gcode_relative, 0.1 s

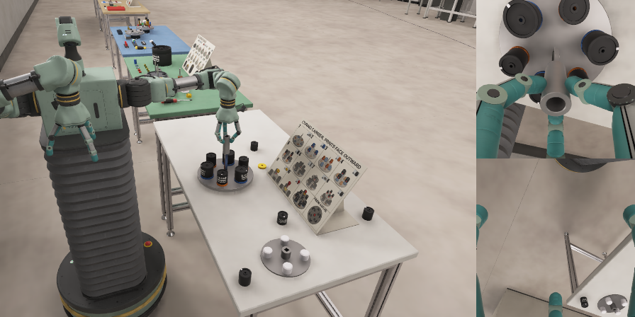R 383 -10 321, 0 0 -100, 0 100 0, 142, tips 0 -82 147, 71 41 147, -71 41 147. L 222 538 187, 0 1 -100, 63 77 1, 24, tips 0 20 146, 17 -10 146, -18 -10 146. Base. Camera 1415 73 866, -78 34 -52, 37 93 5

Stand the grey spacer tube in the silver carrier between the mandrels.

T2 G91 G1 X0.1 Y0.2 Z-14.0 A0.0 B0.0 C0.0 S9.1
